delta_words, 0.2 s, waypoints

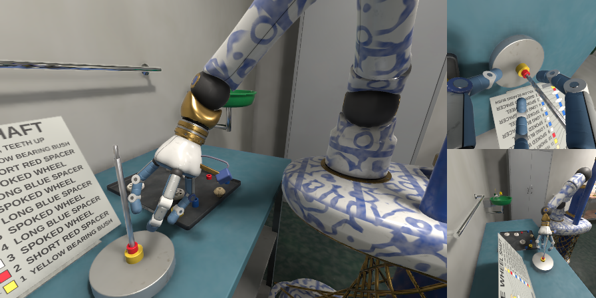R -123 240 316, -39 84 -37, -61 -54 -59, 58, tips 0 -42 147, 30 17 147, -30 17 147. Base. Camera 338, 0 34 94, 100 -1 0

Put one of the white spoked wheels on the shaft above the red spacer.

R right 4 up 10 away 47 tipaway 4 cw 1 tipright 3 open 1t500504499i503501500m498501500 B500500500
